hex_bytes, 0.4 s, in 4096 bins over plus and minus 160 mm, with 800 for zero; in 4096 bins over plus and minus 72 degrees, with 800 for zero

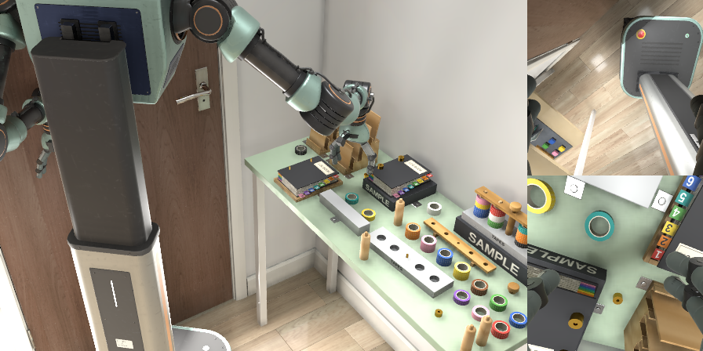R 240 1093 1574, 1 100 2, -82 0 58, 91, tips 0 -57 146, 12 51 147, -12 51 147. L -579 1067 1504, -1 100 0, 98 1 -19, 126, tips 0 75 145, 12 -74 147, -12 -74 147. Base. Camera 1206, -1 58 81, 100 2 0

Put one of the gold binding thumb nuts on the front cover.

89155373780081D6B77EC80088280280074980080074B800800800800800800800000800800800800800800800800800800800800
